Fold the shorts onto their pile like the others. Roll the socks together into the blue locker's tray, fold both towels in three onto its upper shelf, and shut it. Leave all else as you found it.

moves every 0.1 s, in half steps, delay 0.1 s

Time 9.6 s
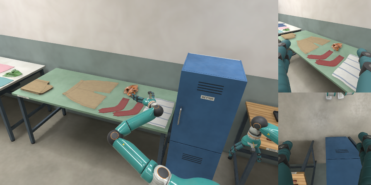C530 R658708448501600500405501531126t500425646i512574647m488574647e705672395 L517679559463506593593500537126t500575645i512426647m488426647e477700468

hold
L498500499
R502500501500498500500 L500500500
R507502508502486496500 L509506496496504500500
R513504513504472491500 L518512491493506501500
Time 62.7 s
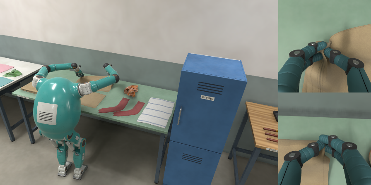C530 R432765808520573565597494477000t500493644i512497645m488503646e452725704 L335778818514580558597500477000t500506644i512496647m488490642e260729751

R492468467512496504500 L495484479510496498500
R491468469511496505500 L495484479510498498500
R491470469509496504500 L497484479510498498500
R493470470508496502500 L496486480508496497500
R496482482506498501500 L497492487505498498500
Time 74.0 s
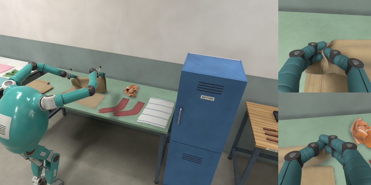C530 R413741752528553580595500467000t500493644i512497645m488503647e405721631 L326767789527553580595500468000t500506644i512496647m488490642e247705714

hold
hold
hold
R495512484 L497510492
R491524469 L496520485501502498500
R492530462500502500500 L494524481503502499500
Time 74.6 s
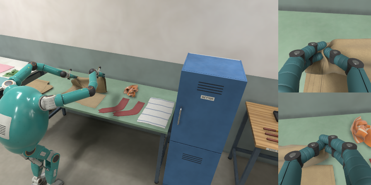C530 R412743748528553580595500467000t500493644i512497645m488503647e407722628 L325769787528553580594500467000t500506644i512496647m488490642e246706715

R491528464 L495522484503502499500e495504502
R488530465500502500500 L495522484503502499500e497502501
R491528464 L495522484503502499500
R491528464498502499500 L495522484503502499500
R491528464498504499500 L495522484
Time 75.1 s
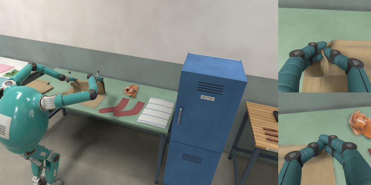C530 R409751739529553580594500466000t500493644i512497645m488503647e411725620 L324775783530550581594500465000t500506644i512496647m488490642e245708716

R490530466 L493520483501502498500
R490532466 L493516483
R490532466499502502500 L495514484503502499500
R490532466e507502477 L496514482
R493534465498502499500 L496516482502502501500
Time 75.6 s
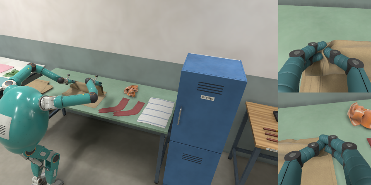C530 R406760728531553579593500463000t500493644i512497645m488503647e413727612 L322780777532549581593500464000t500506644i512496647m488490642e243710716

R492532467498502499500 L495514484503502499500
R490534466 L493516483
R490532466499502502500 L493514483503502499500
R491532464 L494514481
R492532467498502499500 L493514483500502500500
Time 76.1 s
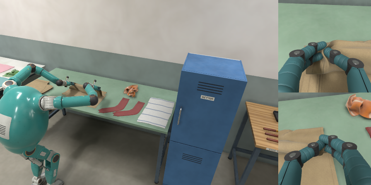C530 R404769719532554578592500462000t500493644i512497645m488503647e415729606 L321784772534547581592500462000t500506644i512496647m488490642e241712717

R492532467498502499500 L495512484501502498500
R492534467 L495512484503502499500
R490534466500502500500 L494512481
R490534466497502501500 L494512481503502499500
R492534467497502501500 L494512481
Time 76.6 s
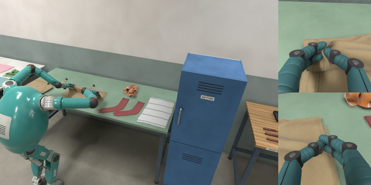C530 R401778710533555577592500460000t500493644i512497645m488503647e416732600 L320787768536546581592500460000t500506644i512496647m488490642e239715718

R492534467 L494512481e503500499
R490534466500502500500 L494512481502502501500e515490496
R493534465t500512494i500491495m500488494 L496512480503502499500e523480494
R491538464498502499500t500511495i500492496m500489495 L496516478501502498500e542468488
R491532469498502499500t500513493i500490494m500487493e499528479 L495508484e555454480
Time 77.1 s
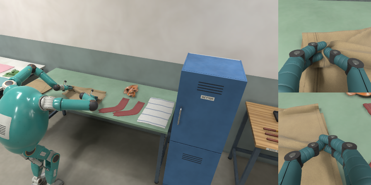C530 R399788700535555576591500459000t500493644i512497645m488503647e416735595 L318791762538544581591499458000t500506644i512496647m488490642e244711716

R496520480t500516491i500488493m500485492e497528483 L495504493502500501500e537468485
Rt500519489i500486491m500483490e498514490 Le514488494
Rt500521488i500484491m500481489
Rt500523485i500482489m500479487
Rt500524485i500482489m500478487
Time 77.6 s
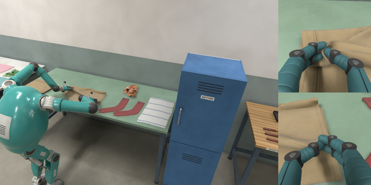C530 R398790699535556575591500458000t500494643i512495644m488502646e416739593 L318792761538544582591500458000t500506644i512496648m488490642e249707714

hold
hold
R496502494499500502500e499512493 L497500496
R495506488e496528485 L498502490
R495508484e493540479 L497504487
R496506485498500499500e491540478 L500502487e508496497
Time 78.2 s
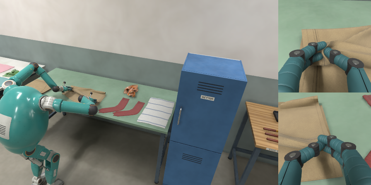C530 R397791696534556575591500458000t500494643i512495644m488502646e415744590 L317792759538544582591500458000t500506644i512496648m488490642e249707714

R494508486e490544479 L500504487e508496497
R494508486e487552478 L499504488e505498498
R494510486499500502500t500519489i500487492m500482490e481562475 L497504487
R496506485t500514493i500491495m500487493e475564474 L499502488
R499504488498500499500t500509496i500494497m500490495e482544482 L500502491
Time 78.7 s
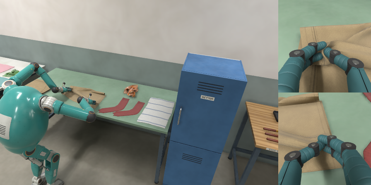C530 R396793692534557574591500458000t500493643i512496645m488502646e411759583 L317793756538544582591500458000t500506644i512496648m488490642e251707714

hold
hold
L499500502
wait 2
R498500499i500493496m500491495 Li500527485
Rt500503498i500501499m500498498e493514496 L498500499t500484490i500516491m500504499
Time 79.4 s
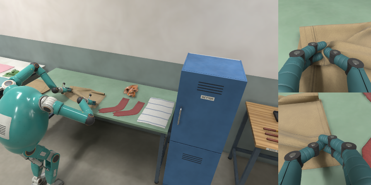C530 R396793692534557574591500458000t500493644i512497645m488502646e410761583 L317793756538544582591500458000t500506644i512496648m488490642e251707714

Rt500491501i500516501m500512500 Lt500504498i500496497m500494502
R501502498t500483501i500525501m500520500 Lt500518501i500482499m500487504
Rt500481502i500521501m500521500 Lt500521502i500479499m500486504
Rt500488501i500516501m500514500 Lt500518502i500481500
Lt500507501i500492500m500495501
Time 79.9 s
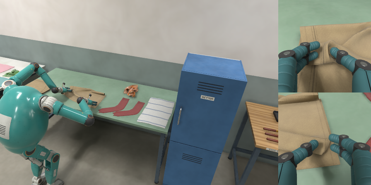C530 R396793692534557574591500458029t500475645i512520646m488523646e409763582 L317793756537544582591500458031t500525645i512477646m488477647e251707714

Rt500499500m500502500 Lm500499500
L503500499t500499501
R497498501e496512500 L504498497t500499500
Ri500501500
L500500500
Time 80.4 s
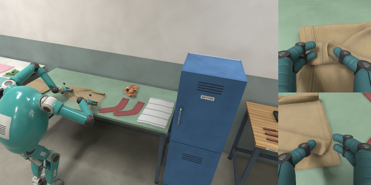C530 R395793692534558574591500458033t500474645i512524647m488525646e409764582 L317793755537544582591500458034t500526646i512475646m488476647e251707714

hold
hold
hold
R500490496499500502500t500491500i500509500m500509500 L498490495497500501500t500509500i500492501m500491500e485496504
R499478493496500503500t500484500i500517500m500516500 L497478487495500502500t500516500i500484501m500483500e470488505
R497472492i500515500 L496472487495500502500e474482503
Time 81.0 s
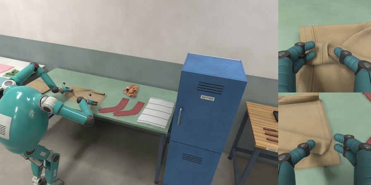C530 R395789691534559574591500458054t500464645i512535647m488535646e409762582 L317790754537546581591500458054t500536646i512465647m488465647e248706714

R496476491495500502500 L496474487495500502500e486474497
R496478491m500504500 L496476485494500504500
R498470495496500503500 L497470487494500504500
R499458511494500504500 L498460495489500504500e470472498
R497448528491500504500 L499450502486500506500
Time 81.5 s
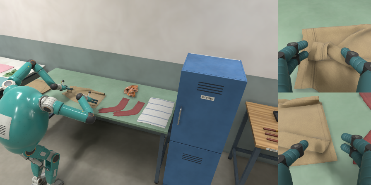C530 R395782690533562571591500458065t500458645i512541647m488541646e412757585 L316782751536552578591500458065t500542645i512459647m488459647e243698713

R496444538488500505500 L498444504483500507500
R497444537488500505500 L499442502482500509500
R497440537491500504500 L500442504482500509500
R497440537491500504500 L500442504482500509500e475460483
R497442537490500506500 L499440506483500507500e471468486
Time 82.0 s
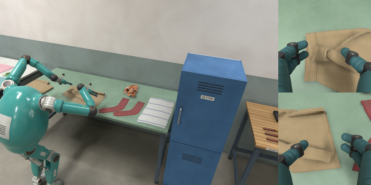C530 R394765701530571564591500458065t500458645i512541647m488541646e413750602 L316765752531567567591500458065t500542645i512459647m488459647e236685708

R497442537488500505500 L498442504483500507500e479470485
R497442537489500504500 L500442504484500510500
R498446535491500504500 L501446503485500508500
R498468521 L500468500489500504500
R499488506
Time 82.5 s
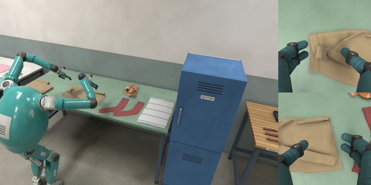C530 R393753709527577558591500458065t500458645i512541647m488541646e410742617 L315753752527576559591500459065t500542645i512459647m488459647e232678705

L500500500
hold
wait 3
R502502501
hold
hold
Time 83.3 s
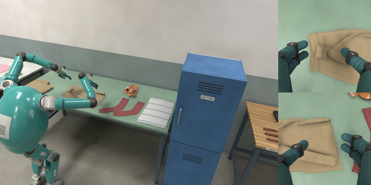C530 R394753709527577558591500458065t500458645i512541647m488541646e410742617 L315753752527577558591500459065t500542645i512459647m488459647e232678705

hold
B503501496
B512506484
B524511467
B535516451
B543520440
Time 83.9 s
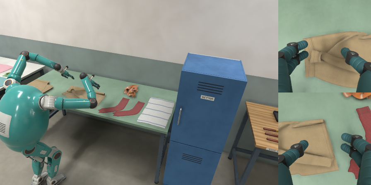C530 R406753707534576555585500448065t500458645i512541647m488541646e412742615 L333753759533576555586500449065t500542645i512459647m488459647e242678718

B547522434
B547521435
R501500498 B543519440
B535516451
B523511466
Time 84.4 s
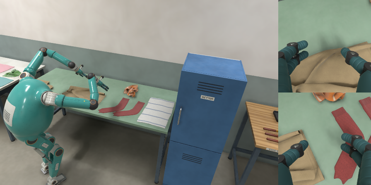C530 R429754702545577546572500431065t500458645i512541647m488541646e414742609 L369754768544577546572500431065t500542645i512459647m488459647e272678748

B511505483
hold
hold
hold
hold
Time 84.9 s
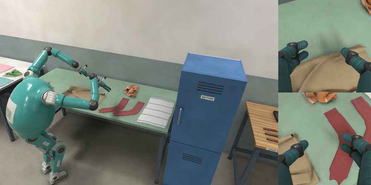C530 R430753700545576546571500429065t500458645i512541647m488541646e414742608 L371753767545576546571500430065t500542645i512459647m488459647e277678751

hold
hold
hold
R485512508495498506500t500494500i500506500m500506500 L487512498495498506500t500506500i500494500m500494500
R469526518488498510500t500486500i500514500m500514500 L474526498488498510500t500514500i500486500m500486500
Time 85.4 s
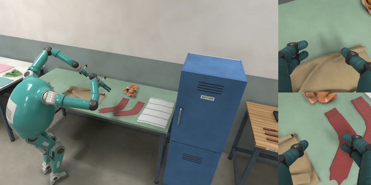C530 R429754701544578545571500430067t500457645i512542647m488542646e414742609 L370754767544578545572500430067t500543645i512458647m488458647e277678751

R462530521486498511500t500478500i500521500m500521500 L470530498486498511500t500522500i500479500m500479500
R465528521487498513500t500474500i500523500m500521501 L470530498487498513500t500526500i500479500m500475500
R465528521487498513500t500481500i500518500m500518500 L470530496487498513500i500483500m500480500
R463530520487496513500i500512500m500512500e495496536 L470530496485498512500t500510500i500487499m500488499
R463530520487496513500t500494499i500507499m500508499e497488532 L470530498485498512500t500506499i500492499
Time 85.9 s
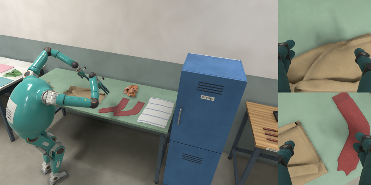C530 R418763706532588534573499432126t500427646i512572647m488572647e413743620 L361763766532589533573499432126t500573646i512428647m488427647e274681755

R465530521487498513500t500497500i500503500e496490534 L471528499487498513500t500503500
R465530521487498513500t500499500e494490535 L472530497487496513500
R465528521487496512500e495486533 L472530497487496512500
R465528521487496512500e494490535 L470530498487498512500
R463530520485498512500e491494536 L468532497485498512500
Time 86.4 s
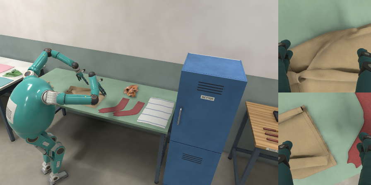C530 R408772712521595522575499434126t500425646i512574647m488574646e411740629 L352772765521595523575499434126t500576646i512426646m488426647e272685757

R462528521487498513500e491488536 L471528499485498512500
R465530521487498513500 L472530497487498513500
R466532519487496513500 L470532496487498513500
R465528521487496512500e486498538 L471528499487496512500
R462530521487498512500e487490536 L470530498487496513500
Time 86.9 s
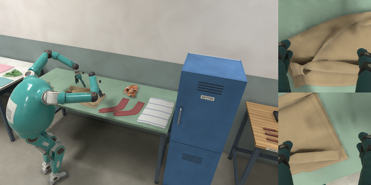C530 R397780717509599510577499436126t500425646i512574647m488574646e408739639 L344780765509599510577500436126t500576646i512426646m488426647e271690760

R463530520487498512500e483496538 L470530498485498512500
R465530521487496513500 L472530497486498511500
R468528520487496512500 L472528497487498512500
R480518512492498507500 L483518498
hold
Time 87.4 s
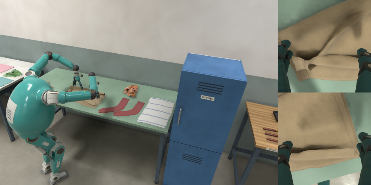C530 R390787721500600500578500438126t500425646i512574647m488574646e403740649 L338787764500600500578500437126t500576646i512426646m488426647e270695762

L500500500499500502500
hold
R500500500 L500500500
hold
hold
hold
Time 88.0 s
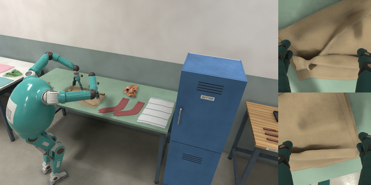C530 R390787721500600500578500438126t500425646i512574647m488574646e403740649 L338787764500600500578500437126t500576646i512426646m488426647e271695762

R498500499 L498500499
hold
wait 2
R501510498 L500510500
R501520498 L500520500
R501526498 L498524499
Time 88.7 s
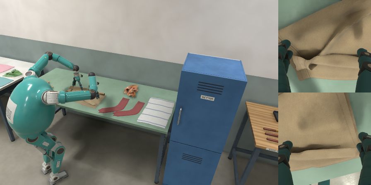C530 R389789720500600500578500438126t500425646i512574647m488574646e403741648 L338789764500600500578500437126t500576646i512426646m488426647e271696763

R500524500 L498522499
R498524499 L498522499
R498526499 L500522500e507504499
R500526500 L500524500
R499522497 L499522497
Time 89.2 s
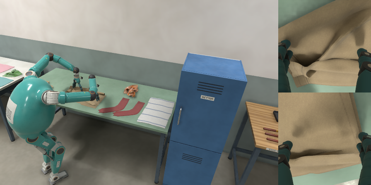C530 R389795720500600500578500438126t500425646i512574647m488574646e402744647 L337794764500600500578500437126t500576646i512426646m488426647e273698763

R494514490 L491514491
R488506483 L488504485
R488500480 L485498481
R488498479 L485500481
R487500478 L485500481
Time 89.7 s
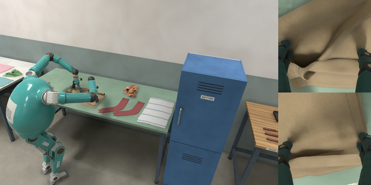C530 R387797717500600500578500438126t500425646i512574647m488574646e404746644 L335797760500600500578500437126t500576646i512426646m488426647e271698763

R486502479 L485500481
R488500480 L485500481
R486500479 L485500481
R486500479 L485500481
R486500479 L485500481
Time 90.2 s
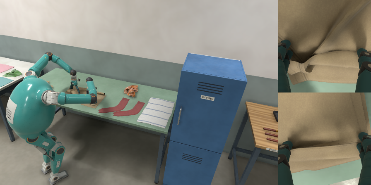C530 R383797710500600500578500438126t500425646i512574647m488574646e406747640 L330797754500600500578500437126t500576646i512426646m488426647e269696763

R488500480 L484500483
R486502479 L485500481e492488498
R486502479 L487500482e497488496
R488500480 L487500482
R493500487 L490502488500500500500
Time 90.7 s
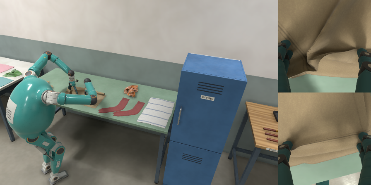C530 R379798705500600500578500438126t500425646i512574647m488574646e407748636 L326797749500600500578500437126t500576646i512426646m488426647e267694763

hold
R500500500
hold
hold
hold
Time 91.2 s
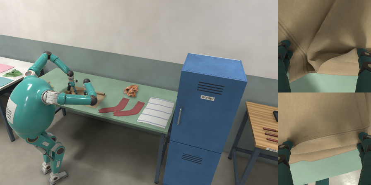C530 R379797704500600500578500438126t500425646i512574647m488574646e407748636 L326797749500600500578500437126t500576646i512426646m488426647e267694763

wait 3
R496502494 L496500494
R495502488 L492500489
R494502486 L491500487
R494502486 L493500487t500499500
R494502486 L493502487
R494502486 L494502486
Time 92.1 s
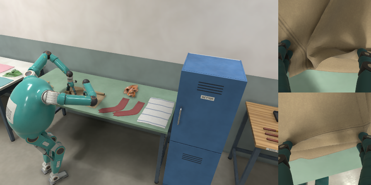C530 R377798701500600500578500438126t500425646i512574647m488574646e408749633 L324797746500600500578500437126t500575646i512426646m488426647e266693763

R491502482 L491500482
R488500479 L489500481
R489500477i500500499 L488500480
R489502477 L488500480
R489502477 L488500480e494508504
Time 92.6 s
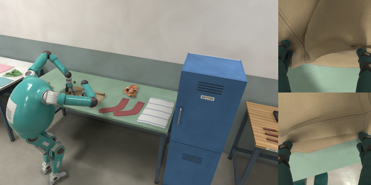C530 R375798696500600500578500438126t500425646i512573647m488574646e409749629 L321797741500600500578500437126t500575646i512426646m488426646e266692762

R488500479i500501500 L488500479e493512505
R488500479 L488500479
R489500477e506492487 L489500481
R489500477e506484487 L489500481
R490500479e505484489 L489500481
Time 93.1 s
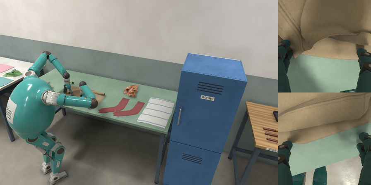C530 R372798689500600500578500438126t500425646i512575646m488574646e410748625 L318797735500600500578500437126t500575646i512426646m488426646e265693763

R493500487 L495500488
R497502496500500500500
R500500500
L500500500
R500498500 L498498499
R501490498501500498500 L499492497504500497500
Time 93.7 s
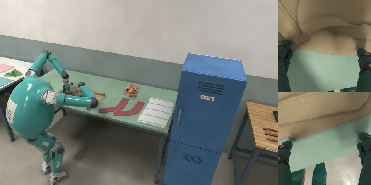C530 R371798687500600500578500438126t500425646i512574646m488574646e411747624 L317797733500600500578500437126t500575646i512426646m488426646e265693763

R499480497504500496500 L497484496506500496500
R497476496507500495500 L497480496506500496500
R496476496507500495500 L497478496505500494500
R496476496504500496500 L497478496505500494500
R498474499505500494500 L498478499507500495500
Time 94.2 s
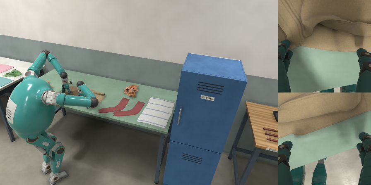C530 R370793686504600505578500438126t500425646i512574646m488574646e412744624 L316792733504600505578500437126t500575646i512426646m488426646e262689762

R508466515510498494500 L506468510510496494500
R513458531513496491500 L512460521513494491500
R516454539514494489500 L517454529514494489500
R517454542514492489500 L516456530514494489500
R518456540514494489500 L517456529514494489500e484476487
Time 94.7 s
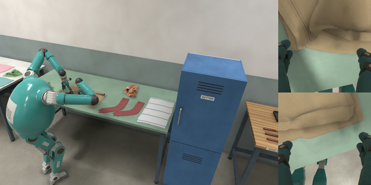C530 R373782693511598516580500440126t500425646i512574646m488574646e412738627 L319782738512598516580500440126t500575646i512426646m488426646e257685760

R518456540514494489500 L517456529516494490500
R518454540517494488500 L517456529516494490500
R516454539517494488500 L517456529514494489500e483494498
R516456539514494489500 L517456529514492489500e483502503
R516458539514494489500 L515458528514494489500
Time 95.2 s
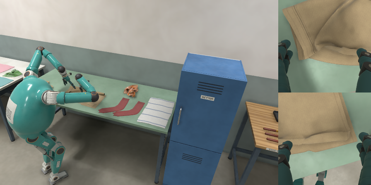C530 R379768706520593532584500446126t500425646i512574646m488574646e412732630 L324769747520593532584500446126t500575646i512426646m488426646e252681758

R511476523 L510476516510496494500
R505488507504498497500 L504488506
hold
hold
hold
